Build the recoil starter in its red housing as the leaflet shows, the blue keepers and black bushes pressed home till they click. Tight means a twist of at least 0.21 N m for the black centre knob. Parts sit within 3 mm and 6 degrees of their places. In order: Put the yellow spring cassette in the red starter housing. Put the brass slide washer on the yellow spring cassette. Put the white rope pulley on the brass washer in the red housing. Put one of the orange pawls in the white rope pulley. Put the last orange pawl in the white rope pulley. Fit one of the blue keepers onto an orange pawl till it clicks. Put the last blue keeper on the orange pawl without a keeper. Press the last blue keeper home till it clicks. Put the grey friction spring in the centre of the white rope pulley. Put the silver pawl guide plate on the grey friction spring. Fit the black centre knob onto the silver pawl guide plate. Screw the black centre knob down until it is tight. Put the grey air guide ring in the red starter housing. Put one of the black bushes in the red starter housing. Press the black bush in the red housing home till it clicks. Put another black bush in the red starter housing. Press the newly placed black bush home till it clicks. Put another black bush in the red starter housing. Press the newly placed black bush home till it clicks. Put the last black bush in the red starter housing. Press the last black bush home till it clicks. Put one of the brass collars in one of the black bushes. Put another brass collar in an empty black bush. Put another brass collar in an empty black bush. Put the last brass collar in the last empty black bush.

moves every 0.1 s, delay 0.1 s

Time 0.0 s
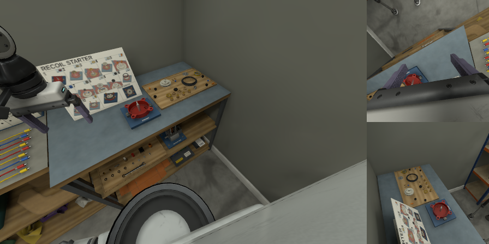C549 R414576314500600499405500469110e412546229

hold
B501499501
B505495503
B510489506
B515484509
B519479511
B523475513
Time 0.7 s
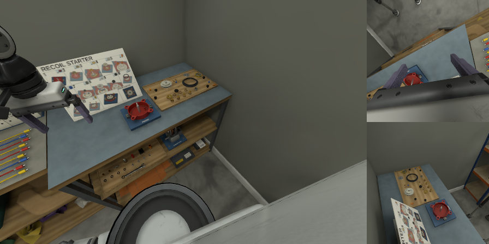C549 R414576314500600499405500469110e412547229

B527471516
B531468519
B534465520
B536462521
B538460522
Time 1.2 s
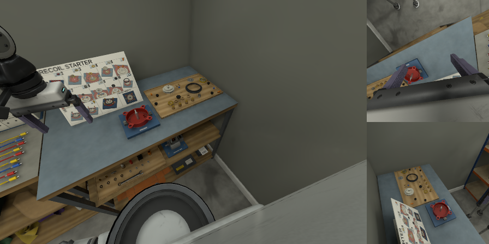C549 R414576314501600499405500469110e412547229

B539459523
B540459524
B540459524
B539459523
B538460523
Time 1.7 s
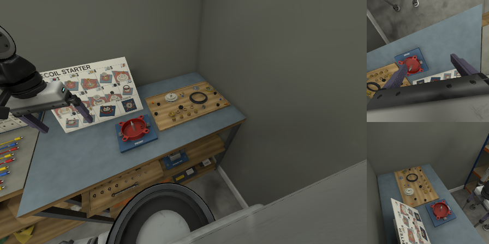C549 R414576314501600499405500469110e412547229

B536462522
B534465520
B531468518
B527471516
B523475514
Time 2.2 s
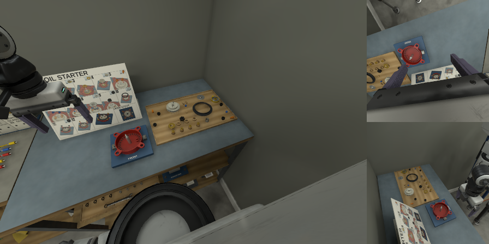C549 R414576314500600499405500469110e412546229

B519480512
B515484509
B510489506
B505494503
hold
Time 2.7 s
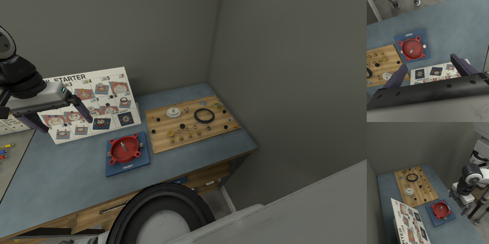C549 R414576314500600499405500469110e412546229

hold
hold
hold
R506502504500497500460
R513503508500493500460
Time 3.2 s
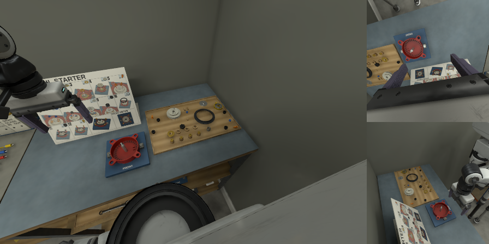C549 R414576314500600499405500469110e412546229

R523506515501486500460
R532509521501479500460
R539510525501472501471
R541511526502467501500
R540511525502464501500e501489526
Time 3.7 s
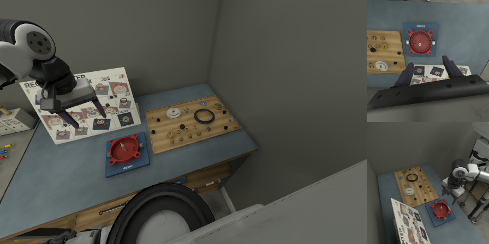C549 R428580323499600500420500440065e413541237

R537510523502464500500e497501532
R534509523502464500500e498503536
R533509521501464501500e499504537
R532509520501464501500e503499536
R531509519501464501500e504500536
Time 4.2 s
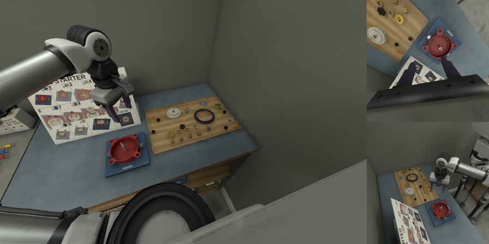C549 R448585336496600501475500403064e413539254

R530508519500464501500e506498536
R530508518500464501500e507502538
R529507518500464501500e509501536
R529508517500465501500e510505537
R529508517499465501500e512501535
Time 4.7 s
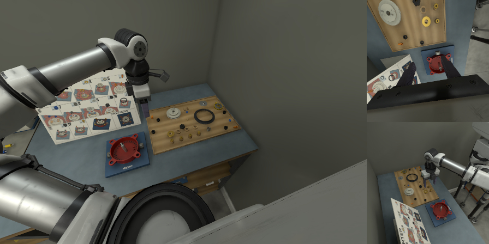C549 R465590346493600497541500409064e417539275

R529508517499464501500e513503534
R529507517499464501500e514505533
R530508518499464500500e516502530
R530508518499464500500e518498528
R530507518499464500500e516507529
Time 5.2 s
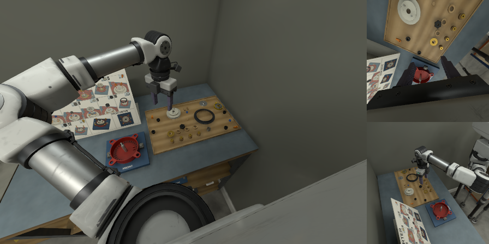C549 R481594355495599490589500455064e425540293

R531507518499464500500e516509528
R532509518499465500500
R533508519499465499500
R533508520499464499500e518511525
R535509521498464499500e518515525
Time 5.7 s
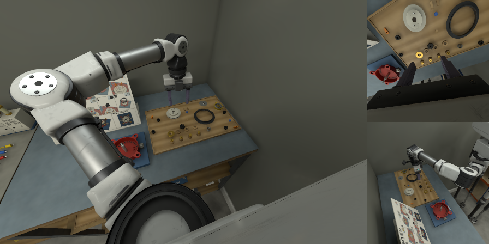C549 R498599365503599486598500521064e435542308

R537510523499464498500e522507523
R539510525499464499500
R541510525499465499500
R544511527500467498500
R545511529500470498500
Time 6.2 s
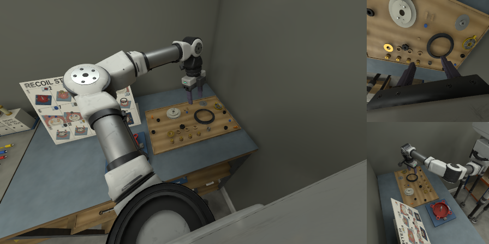C549 R519604378513598488563501577064e448545321

R545512529500478498500
R545513529500487498500
R543518528
R540524525
R533530521501500500500
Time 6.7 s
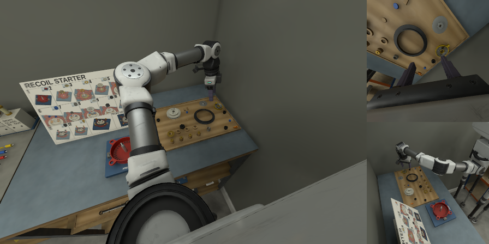C549 R543612393519598492533501594064e470551333

R524534516
R514532510
R506528505
R502519502
R501512501
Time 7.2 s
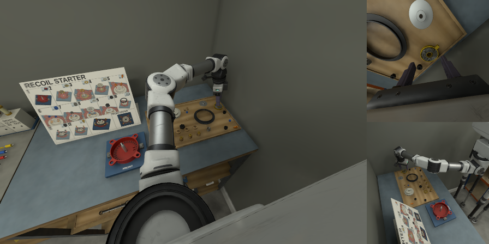C549 R555628400518598493533501595064e484562338

hold
hold
R499500500
hold
hold
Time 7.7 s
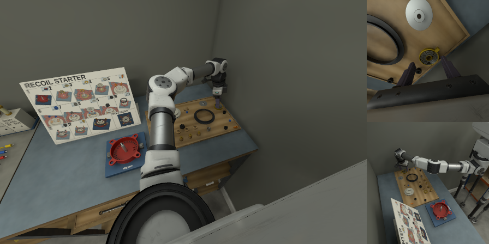C549 R555632401518598493533500594064e484563338

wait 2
R502502500
R503504500
R504505501
R503505501
R502508501
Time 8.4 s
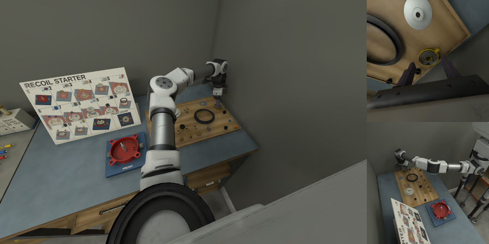C549 R556633401518598493533500594064e485564339

R502511501
R501511500
R500509500
R500505500
hold
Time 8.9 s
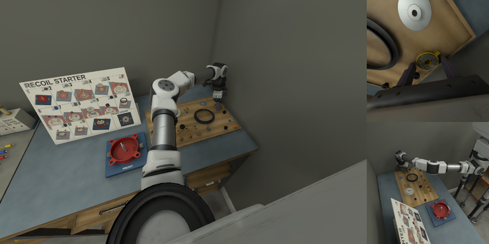C549 R557638401518598493533500594064e486567339

hold
R500500500500500500479
hold
hold
hold
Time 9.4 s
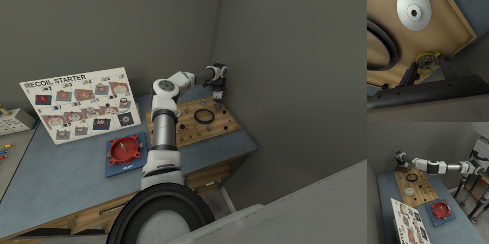C549 R557638401518598493533500594055e486567339

hold
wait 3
R500494500
R499487499
R494480496
R487477491
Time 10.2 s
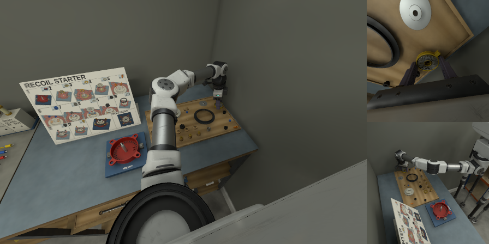C549 R557635401518598493533500594055e485565339

R474478484
R463482477
R458487473499502500500
R457490471499505500500
R456493471499509500500
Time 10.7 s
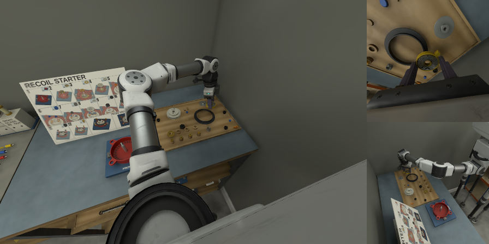C549 R540625390518598493535500594055e467556333

R455493471499513500500
R455493471499515500500
R455493470500517500500e461498473
R455493470500519500500
R455493471499520501500
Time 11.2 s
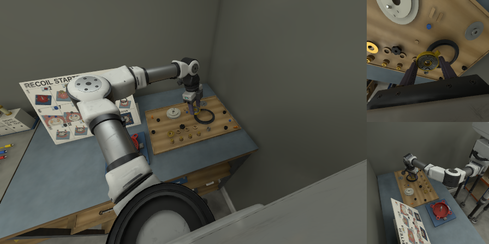C549 R515621374517598489558499582055e443552320

R455493471499521501500
R455493471499523500500
R454493471500523500500
R454493471500523501500
R455493471499523501500
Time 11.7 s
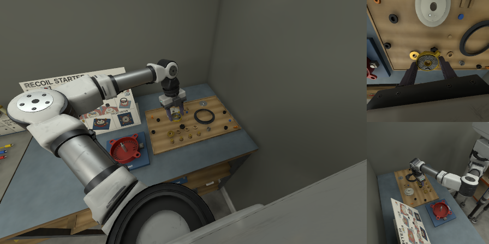C549 R491617358510598484586499552055e427551303

R455493471499523500500
R455494471499523500500
R455493472500523501500
R455493472500522501500e483505460
R454493472499520501500e485505459
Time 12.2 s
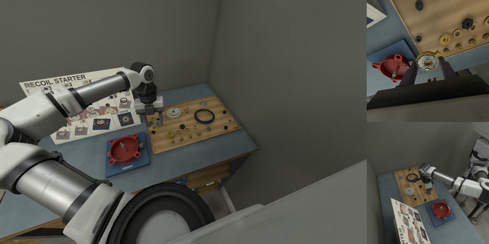C549 R466613343502598481599500511055e415550282

R454493471499519500500
R456494472499517500500
R459497474499514501500
R464500477500512501500
R471505482500509500500
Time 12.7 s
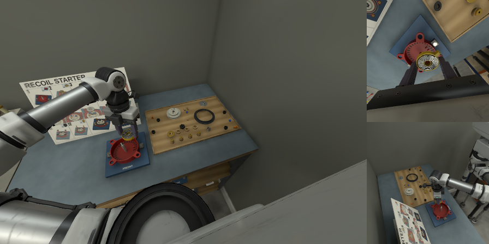C549 R443610328496598481598500479055e408552259

R479509487500506500500
R488510493499504500500
R496508498
R499504500
hold
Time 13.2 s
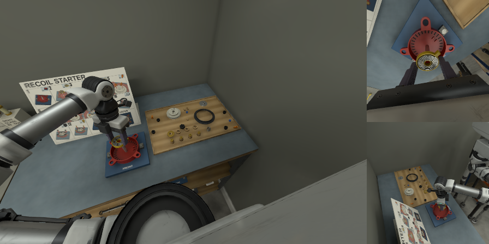C549 R435615323495598480596500471055e407555250

R500500500
hold
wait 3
R501507500
R502514500
R502515500
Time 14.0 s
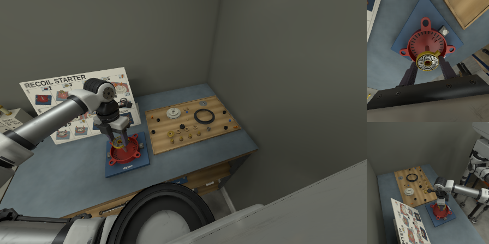C549 R435617323494598480596500471055e407556250

R501512500
R500511500
R500511500501500500500
R500514500
R500517500
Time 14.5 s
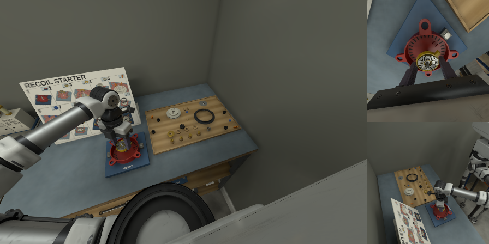C549 R435624323494598481596500471055e406560250

R500518500
R500517500
R500510500
hold
hold
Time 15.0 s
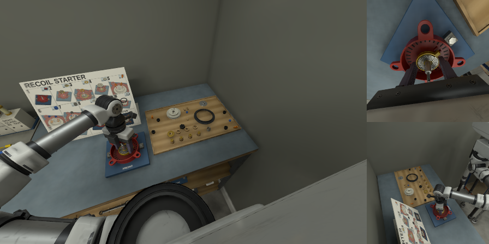C549 R435632323494598481596500471055e406564251

R500503500500501500500
R500506500
R500507500
R500506500
hold
hold
